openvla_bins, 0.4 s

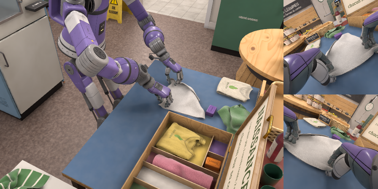R 114 34 1292, 14 66 74, 94 15 -31, 16, tips 15 31 124, 21 64 126, 4 62 124, -13 64 121. L 173 -66 1405, 2 86 52, -90 -21 37, 19, tips 15 -30 124, 21 -64 125, 4 -64 125, -12 -63 121. Base. Camera 1699, 0 -75 -66

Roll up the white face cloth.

130 128 127 128 128 128 0 131 157 115 128 112 121 128 119 124 128 124 128 130 128 127 128 128 128 0 132 99 114 127 145 121 128 137 124 128 131 129 128 128 128
